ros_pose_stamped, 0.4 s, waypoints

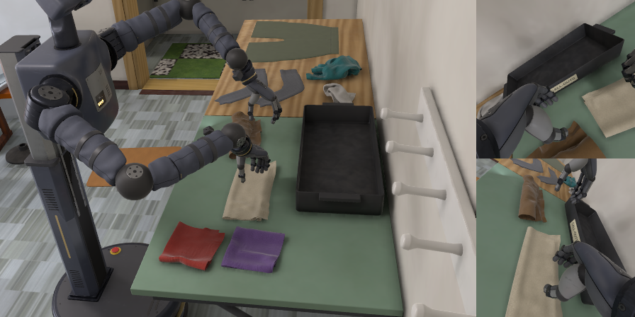R 578 -44 86, -4 -2 -100, 41 91 -3, 52, tips 15 13 124, 21 80 125, 4 80 126, -13 81 122, -28 82 109. L 597 191 153, -10 -14 -98, -99 0 11, 59, tips 14 -10 124, 21 -84 125, 4 -84 125, -13 -85 122, -28 -87 109. Base. Camera 801 -1345 1019, -16 82 -55, 99 15 -6
right_pose: {position: {x: 0.5779, y: -0.0442, z: 0.0859}, orientation: {x: -0.212, y: -0.977, z: 0.013, w: 0.018}}
right_gripper: {position: 0.0518}
right_thumb: {thumb_x: 0.0146, thumb_y: 0.0135, thumb_z: 0.1244}
right_index: {index_x: 0.0213, index_y: 0.0802, index_z: 0.1251}
right_middle: {middle_x: 0.0040, middle_y: 0.0804, middle_z: 0.1256}
right_ring: {ring_x: -0.0127, ring_y: 0.0809, ring_z: 0.1219}
right_little: {little_x: -0.0276, little_y: 0.0822, little_z: 0.1088}
left_pose: {position: {x: 0.5967, y: 0.1905, z: 0.1532}, orientation: {x: 0.708, y: -0.701, z: 0.013, w: 0.087}}
left_gripper: {position: 0.0594}
left_thumb: {thumb_x: 0.0144, thumb_y: -0.0098, thumb_z: 0.1245}
left_index: {index_x: 0.0212, index_y: -0.0842, index_z: 0.1254}
left_middle: {middle_x: 0.0038, middle_y: -0.0842, middle_z: 0.1253}
left_ring: {ring_x: -0.0127, ring_y: -0.0847, ring_z: 0.1219}
left_little: {little_x: -0.0277, little_y: -0.0865, little_z: 0.1095}
base: {forward: 0.0000, left: 0.0000, turn_left: 0.000}

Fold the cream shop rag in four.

right_pose: {position: {x: 0.5642, y: -0.0252, z: 0.0345}, orientation: {x: -0.028, y: -1.000, z: 0.000, w: 0.000}}
right_thumb: {thumb_x: 0.0147, thumb_y: 0.0133, thumb_z: 0.1244}
right_index: {index_x: 0.0212, index_y: 0.0795, index_z: 0.1251}
right_middle: {middle_x: 0.0041, middle_y: 0.0805, middle_z: 0.1255}
right_ring: {ring_x: -0.0127, ring_y: 0.0811, ring_z: 0.1219}
right_little: {little_x: -0.0276, little_y: 0.0820, little_z: 0.1088}
left_pose: {position: {x: 0.5966, y: 0.1904, z: 0.1531}, orientation: {x: 0.707, y: -0.701, z: 0.012, w: 0.087}}
left_gripper: {position: 0.0595}
left_thumb: {thumb_x: 0.0145, thumb_y: -0.0095, thumb_z: 0.1245}
left_index: {index_x: 0.0211, index_y: -0.0844, index_z: 0.1254}
left_middle: {middle_x: 0.0039, middle_y: -0.0844, middle_z: 0.1253}
left_ring: {ring_x: -0.0126, ring_y: -0.0849, ring_z: 0.1220}
base: {forward: -0.0001, left: 0.0000, turn_left: 0.000}
